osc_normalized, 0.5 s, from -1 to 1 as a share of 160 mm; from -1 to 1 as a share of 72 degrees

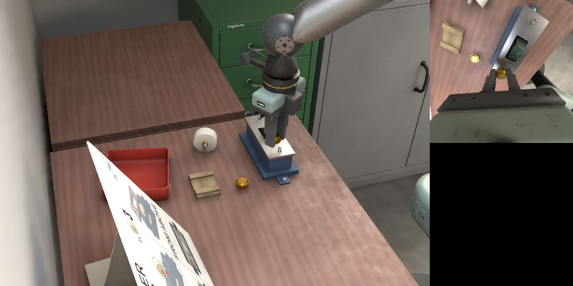R 441 -149 92, 0 0 -100, -84 -54 0, 23. Camera 806 679 774, -22 -76 -61, -96 28 0

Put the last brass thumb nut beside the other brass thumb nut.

[0.434, -0.183, -0.123, -0.004, 0.000, -0.052, 1.00]
